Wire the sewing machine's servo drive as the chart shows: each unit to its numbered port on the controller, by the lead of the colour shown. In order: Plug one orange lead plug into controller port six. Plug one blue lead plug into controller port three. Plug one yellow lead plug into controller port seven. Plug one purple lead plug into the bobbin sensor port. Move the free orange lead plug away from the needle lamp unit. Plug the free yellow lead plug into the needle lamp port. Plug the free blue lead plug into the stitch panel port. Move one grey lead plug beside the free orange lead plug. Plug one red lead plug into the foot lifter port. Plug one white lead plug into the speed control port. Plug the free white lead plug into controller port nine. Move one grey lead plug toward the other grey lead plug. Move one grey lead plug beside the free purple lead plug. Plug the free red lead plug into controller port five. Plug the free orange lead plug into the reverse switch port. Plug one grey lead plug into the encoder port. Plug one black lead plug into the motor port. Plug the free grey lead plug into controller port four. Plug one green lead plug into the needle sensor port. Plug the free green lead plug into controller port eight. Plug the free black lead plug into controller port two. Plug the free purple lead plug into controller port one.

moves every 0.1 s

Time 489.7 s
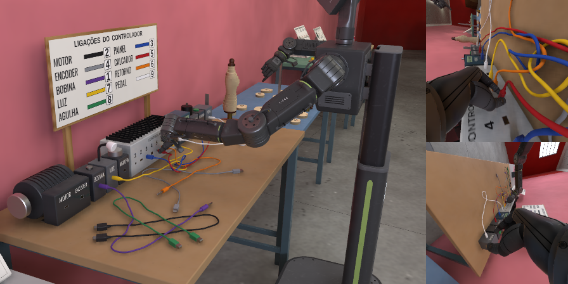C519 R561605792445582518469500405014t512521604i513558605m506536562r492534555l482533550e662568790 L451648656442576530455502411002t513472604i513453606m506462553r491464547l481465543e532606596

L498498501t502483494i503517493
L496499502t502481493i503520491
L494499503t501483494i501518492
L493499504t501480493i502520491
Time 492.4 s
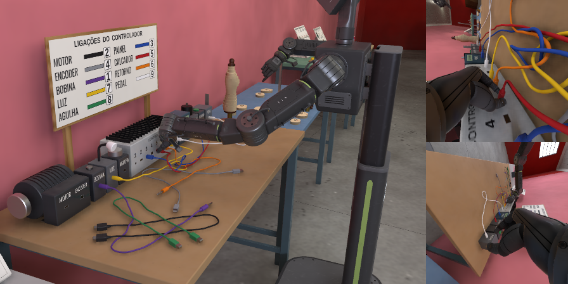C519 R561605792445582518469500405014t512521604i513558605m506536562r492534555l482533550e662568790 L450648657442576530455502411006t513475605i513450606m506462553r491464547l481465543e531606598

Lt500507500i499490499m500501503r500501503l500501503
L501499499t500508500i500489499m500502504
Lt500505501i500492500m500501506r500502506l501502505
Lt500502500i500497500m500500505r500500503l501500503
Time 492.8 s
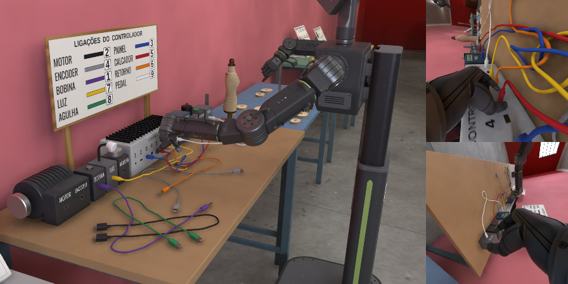C519 R561605792445582518469500405014t512521604i513558605m506536562r492534555l482533550e662568790 L450648657442576530455502411017t513482604i513440605m506464557r491465550l481466546e531606597

Lm500499505r500499503
Lr500500502l500500501
L502497499r500500502l500500501
L504493498l500500501
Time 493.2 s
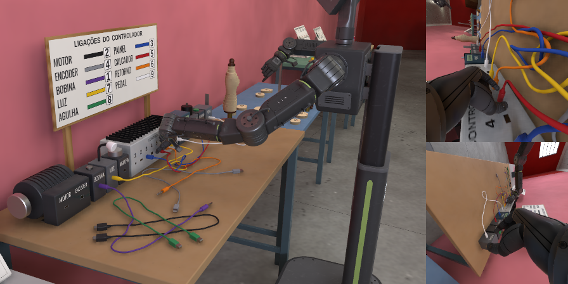C519 R561605792445582518469500405014t512521604i513558605m506536562r492534555l482533550e662568790 L450648657442576530455502411018t513481604i513439605m506463562r491465554l482467548e531606597

L509485496i500501500r500501501l500500501
L515477492r500501501
L525469488
L536463483
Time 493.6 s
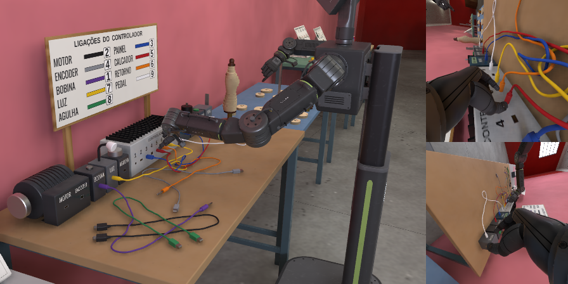C519 R561605792445582518469500405014t512521604i513558605m506536562r492534555l482533550e662568790 L454642655442576530456502410017t513481604i513440605m506463562r491466555l482467549e534605590

L541462480501499500500m500500501l501500501e522482449
L542465478501497500500
L533474478501492500500
L520485477500487500500l500501500
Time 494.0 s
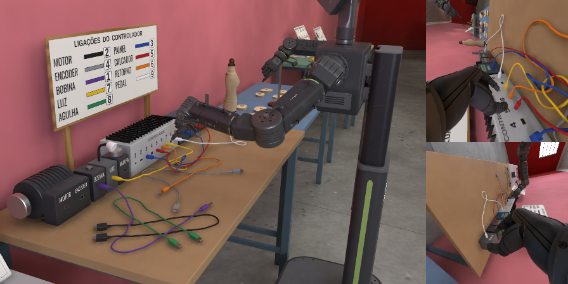C519 R561605792445582518469500405014t512521604i513558605m506536562r492534555l482533550e662568790 L466630648440575528459501409017t513481604i513440605m506463563r491466555l482467550e542598574

L509495477500482500500
L502501476501479501500
L499503476501477501500
L498503476501477501500
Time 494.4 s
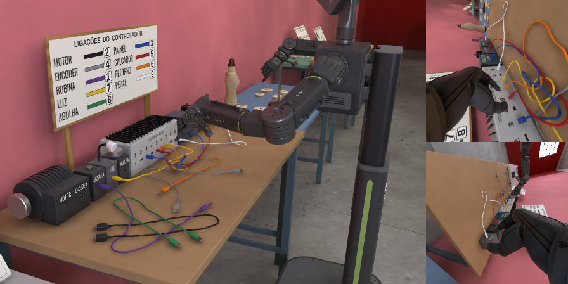C519 R561605792445582518469500405014t512521604i513558605m506536562r492534555l482533550e662568790 L468630640435575514481501402017t513481604i513440605m506463563r491466555l482468550e547592565

L498503476500477501500
L498503476500477501500
L498504476500477501500
L497504477500476501500
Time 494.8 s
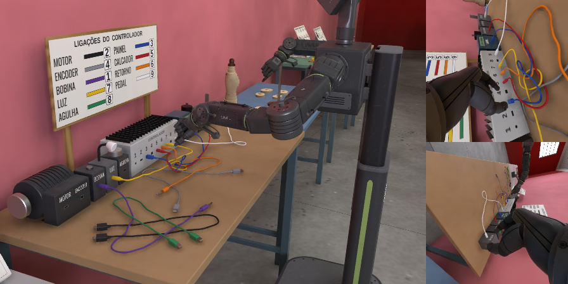C519 R561605792445582518469500405014t512521604i513558605m506536562r492534555l482533550e662568790 L467631632433574496507501400017t513481604i513440605m506463563r491466555l482468550e551588561

L497504476500476502500
L497503476500476502500
L496503476500476502500
L496503476500476502500
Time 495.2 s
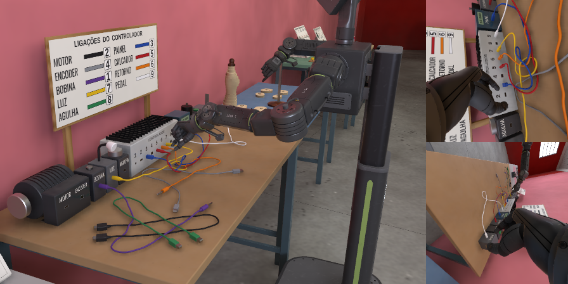C519 R561605792445582518469500405014t512521604i513558605m506536562r492534555l482533550e662568790 L466632623435573478533502406017t513481604i513440605m506463563r491466555l482468550e554589560

L496504475499476501500
L496504475499475501500
L496504475499475501500
L496504475499475501500
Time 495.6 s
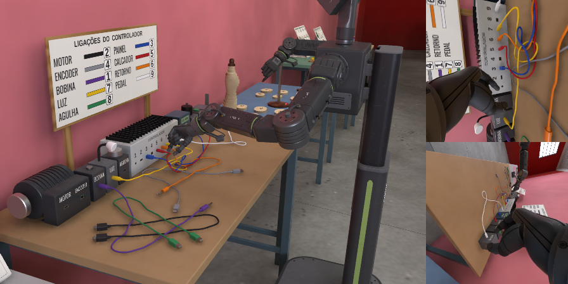C519 R561605792445582518469500405014t512521604i513558605m506536562r492534555l482533550e662568790 L464634615443572461558502418017t513481604i513440605m506463563r491466555l482468550e556595561

L496505475499476501500
L496508474499476501500
L495514469499477501500
L494524463498477501500
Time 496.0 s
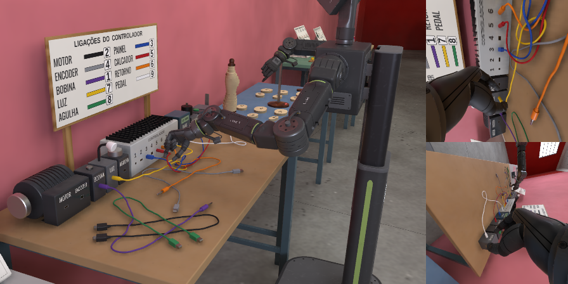C519 R561605792445582518469500405014t512521604i513558605m506536562r492534555l482533550e662568790 L463636606454572447577503437017t513481604i513440605m506463563r491466555l482468550e556602564

L494529462499480500500
L496528468499485500500
L497521477499490500500
L499513486499494500500
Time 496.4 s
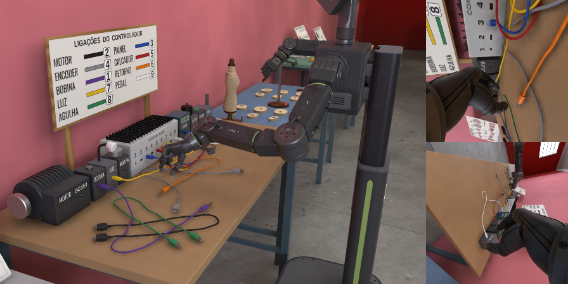C519 R561605792445582518469500405014t512521604i513558605m506536562r492534555l482533550e662568790 L461644595464571439587502451017t513481604i513440605m506463563r491466555l482468550e558607567

L500507493
hold
L501501498
hold
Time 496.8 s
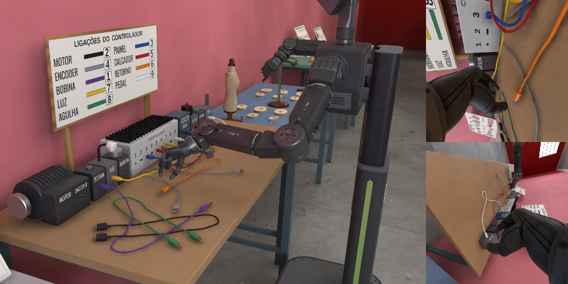C519 R561605792445582518469500405014t512521604i513558605m506536562r492534555l482533550e662568790 L461647593467571437589502455017t513481604i513440605m506463563r491466555l482468550e558608568

hold
hold
L500506498
L500513496500501500500
L500520494
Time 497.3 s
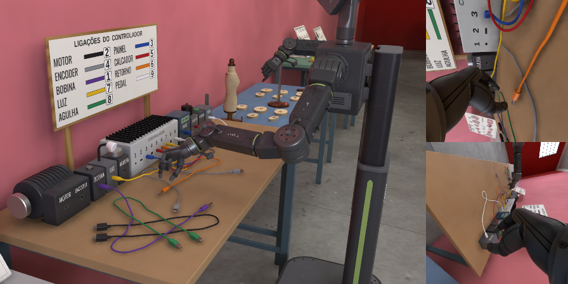C519 R561605792445582518469500405014t512521604i513558605m506536562r492534555l482533550e662568790 L461648592467571438589502455017t513481604i513440605m506463563r491466555l482468550e558609568

L500523492500502500500
L500523493500502500500
L500521494500502500500
L500514495
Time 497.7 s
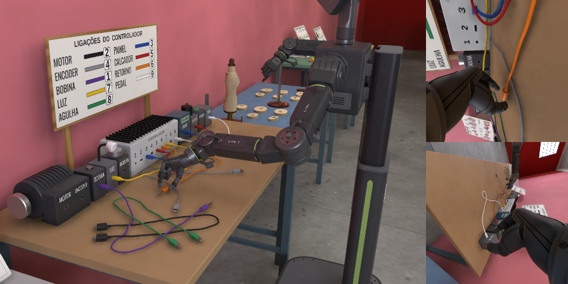C519 R561605792445582518469500405014t512521604i513558605m506536562r492534555l482533550e662568790 L461656590466571438588502453017t513481604i513440605m506463563r491466555l482468550e560611569

L501508497500501500500
hold
hold
hold
Lt501499501i500503500
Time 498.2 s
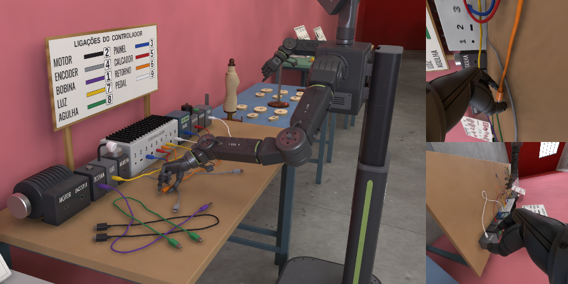C519 R561605792445582518469500405014t512521604i513558605m506536562r492534555l482533550e662568790 L461658590465570438588502452017t512481604i513440605m506463563r491466555l482468550e560611569

Lt501496500i500505500
L500500499
Lt501495500i500505500
Lt501496500i500505500
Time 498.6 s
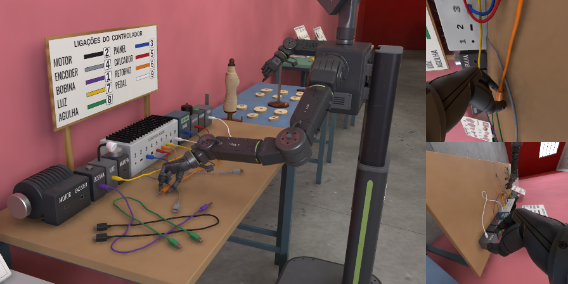C519 R561605792445582518469500405014t512521604i513558605m506536562r492534555l482533550e661568790 L461658589465570438588502452012t512478604i513444605m506463563r491466555l482468550e560611569

Lt501496500i501506500
Lt501496500i501506500
Lt501496500i501507500
Lt501496500i501508499
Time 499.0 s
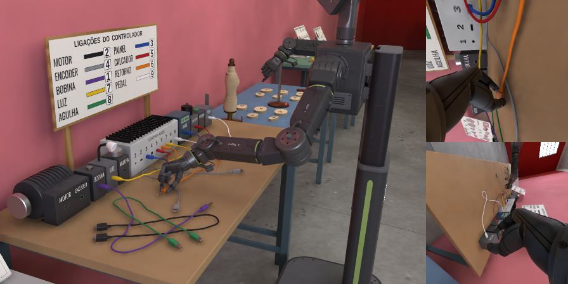C519 R561605792445582518469500405014t512521604i513558605m506536562r492534555l482533550e661568790 L460658590465570438588502452005t512474604i513448606m506463563r491466555l482468550e560611569

Lt500496500i501509499
Lt501496499i501507498
Lt501490497i502512496m500500498r500500498l500499499
Lt502485494i503517492m500500497l501500498
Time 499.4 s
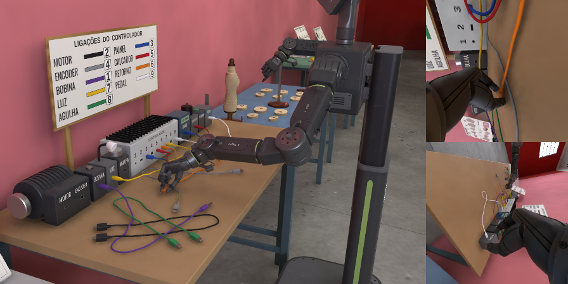C519 R561605792445582518469500405014t512521604i513558605m506536562r492534555l482533550e662568790 L460658590465570438588502452003t512473605i513451606m506463562r491466554l482467549e560611569

Lr500500498
Lt502484495i504518493m500500497r500500498l501500498
Lt502484495r500500498l501500498
L502502500m500500497r500500498
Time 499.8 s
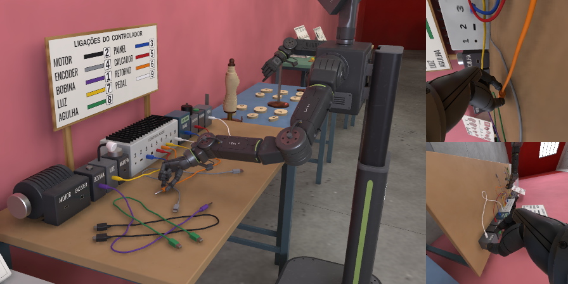C519 R561604792445582518469500405014t512521604i513558605m506536562r492534555l482533550e661568790 L460656589464570438588503452000t509472604i523456605m506463558r492466552l483467547e560611569

Lr500500498l500500498
Li493510495m500500497r500500498l500500498
hold
Lt509487496i495509496m500500498r500499498l500499498
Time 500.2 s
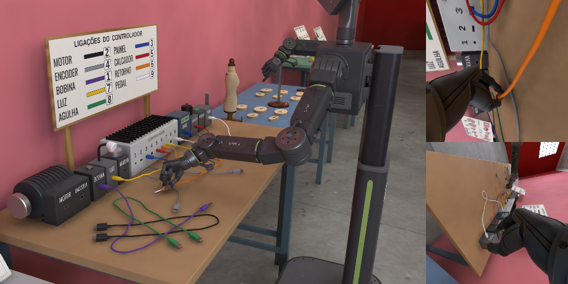C519 R561605793445582518469500405014t512521604i513558605m506536562r492534555l482533550e661568790 L461657590465570438588502452000t503470603i518457605m506463555r492466550l482467545e560611569

Li498512495m500500498
hold
hold
Lt509486497m500499499r500499499l500499499
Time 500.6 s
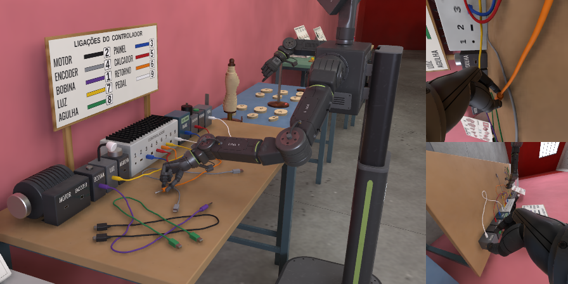C519 R561605792445582518469500405014t512521604i513558605m506536562r492534555l482533550e661568790 L461658590465570438588502452001t504473604i514455605m506463553r492465548l482466544e560611569

L501500499t508485496i503515493
Lt507485496
Lr500499499
Lt506485496
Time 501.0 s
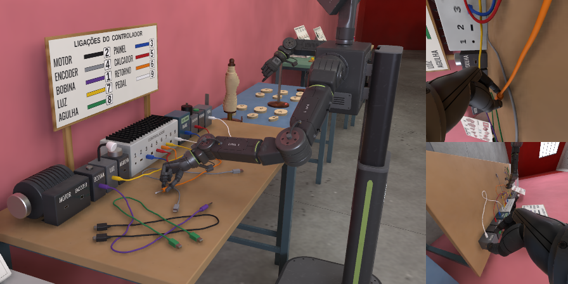C519 R561605792445582518469500405014t512521604i513558605m506536562r492534555l482533550e661568790 L461658590465570438588502452002t504473604i514455605m506462553r492464547l482465543e560611569

hold
hold
Lt505485496
hold
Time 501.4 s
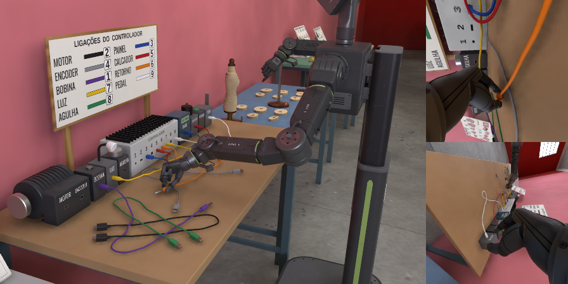C519 R561605792445582518469500405014t512521604i513558605m506536562r492534555l482533550e662568790 L461658590465570438588502452002t503473604i514456605m506462553r492464547l482465543e560611569

Lt504488497i502512495
Lt503496499i501504498
Lt502501500i500499500
Lt502502500i500498500
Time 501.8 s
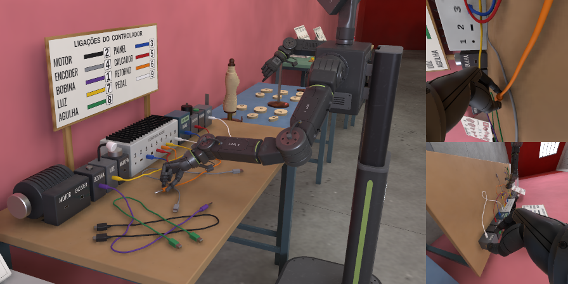C519 R561605792445582518469500405014t512521604i513558605m506536562r492534555l482533550e661568790 L461658590465570438588502452004t502475603i514455605m506462553r492464547l482465543e560611569

Lt502502500i500498500
Lt501502500i499497500
Lt502504500i499493500m500500501r500500501l500500501
Lt506509501i499484501m500502503r500502503l500501502
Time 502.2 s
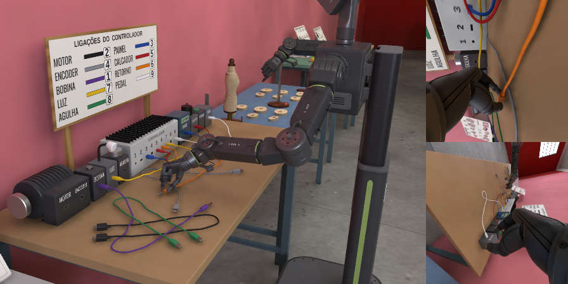C519 R561605792445582518469500405014t512521604i513558605m506536562r492534555l482533550e661568790 L461658590465571438588502452010t504479603i513451604m506462553r492464548l482465543e560611569

Lt507506501i499483500m500503505r500501503l501502503
Lt506502501i499485500m500500504r500502505l500501504
Lt504499500i500493500m500500505
Li500502500m500499505r500500503l500500502
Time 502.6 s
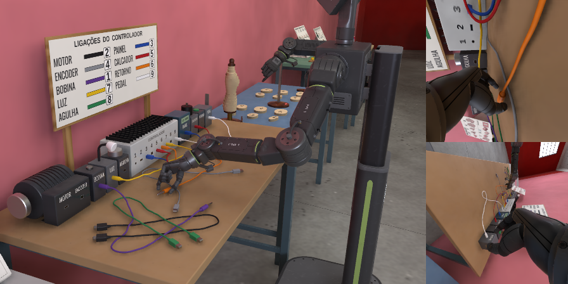C519 R561605792445582518469500405014t512521604i513558605m506536562r492534555l482533550e662568790 L461658590465571438588502452021t511482604i513434605m506464559r492466553l482467547e560611569

L501498500r500500502l500500501
L502491502t501499500i500505500r500500502l501501503
L503484503500500499500l501501502
L505479504r500500501l500500501
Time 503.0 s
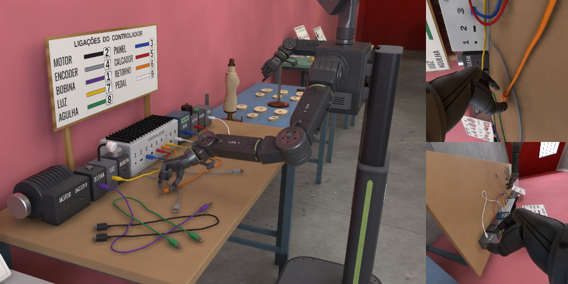C519 R561605792445582518469500405014t512521604i513558605m506536562r492534555l482533550e662568790 L461655590465571438588501452017t512481604i513440605m506463562r492466555l482468550e560610568

L505478505500501499500l500500501
L504482504
L502488502
L501493501
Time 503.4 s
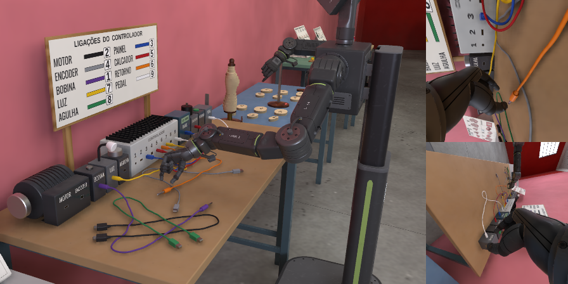C519 R561605792445582518469500405014t512521604i513558605m506536562r492534555l482533550e662568790 L462649592465571439587501451017t512481604i513440605m506463562r492466555l482468550e559607566

hold
L501498500
hold
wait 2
L502503497501504500500
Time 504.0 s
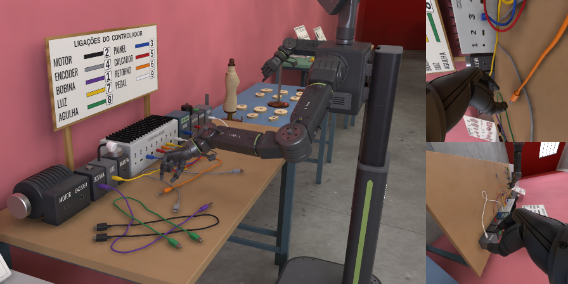C519 R561605792445582518469500405014t512521604i513558605m506536562r492534555l482533550e662568790 L462649592465571439587501451017t512481604i513440605m506463562r492466555l482468550e559607566

L503507494501508500500
L503513491501511501500
L503517491500511501500
L501520492500508501500
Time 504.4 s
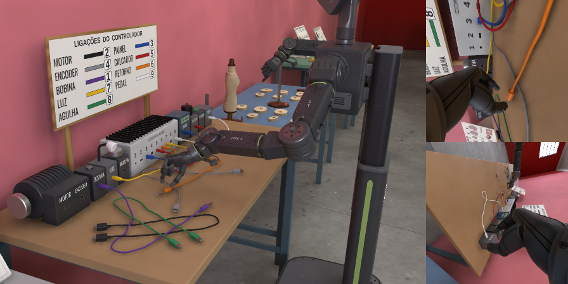C519 R561605792445582518469500405014t512521604i513558605m506536562r492534555l482533550e662568790 L463652590459571443582502443017t512481604i513440605m506463562r492466555l482468550e562605563

L499519494
L499514496
L500508498
hold
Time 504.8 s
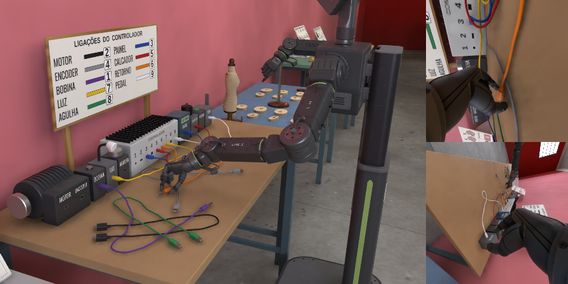C519 R561605792445582518469500405014t512521604i513558605m506536562r492534555l482533550e661568790 L462657588457571444580502440017t512481604i513440605m506463562r492466555l482468550e562606564

L501501500
hold
Lt502501500
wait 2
Lt502496500i500503500
hold
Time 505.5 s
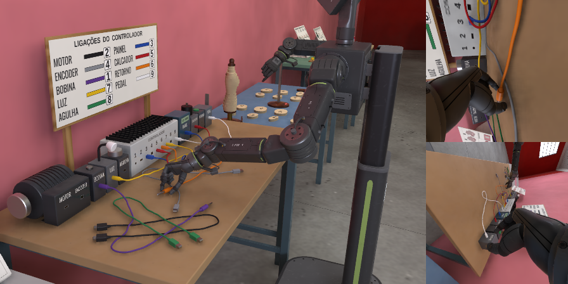C519 R561605792445582518469500405014t512521604i513558605m506536562r492534555l482533550e661568790 L462658589457571444580502440016t511481604i513441605m506463562r492466555l482468550e562606564

Li500504500
Lt501496500i500504500
L500500499t501496500i500504500
Lt501496500i500504500
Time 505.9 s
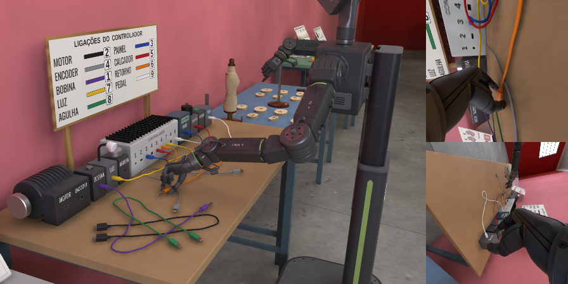C519 R561605792445582518469500405014t512521604i513558605m506536562r492534555l482533550e661568790 L462658589457571444580502440011t511477604i512445605m506463562r492466555l482468550e562606564

Lt501496500i500504500
Lt501496500i500505500
Lt501496500i501505500
L501500499t501496500i501506500
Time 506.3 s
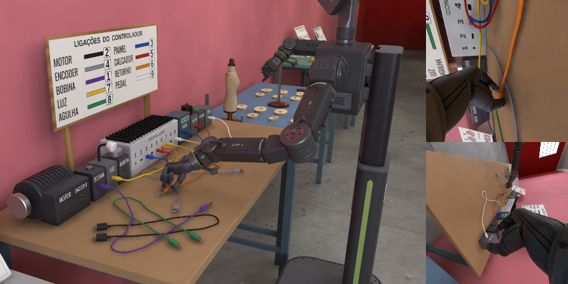C519 R561605792445582518469500405014t512521604i513558605m506536562r492534555l482533550e661568790 L462658589456571444580502440005t512473604i513448606m506463562r492466555l482468550e562606564

Lt501496500i501507500
Lt501500500i501505499
Lt501495498i501508497l500500499
Lt501489496i502513495m500500497r500500498l500500498
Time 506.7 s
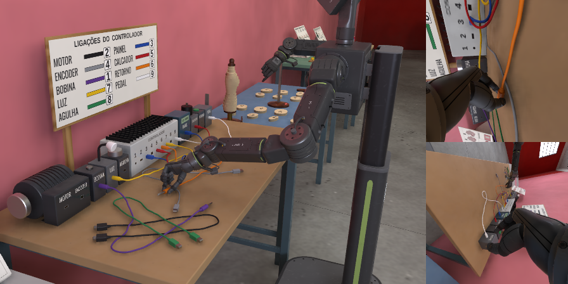C519 R561605792445582518469500405014t512521604i513558605m506536562r492534555l482533550e661568790 L462658589456571445580502440004t512473604i513450606m506463562r492466555l482468550e562606564

L501500499t502484495i503515494l501500498
Lr500500497l501500498
Li503515494m500500497l501499498
Lr500500498
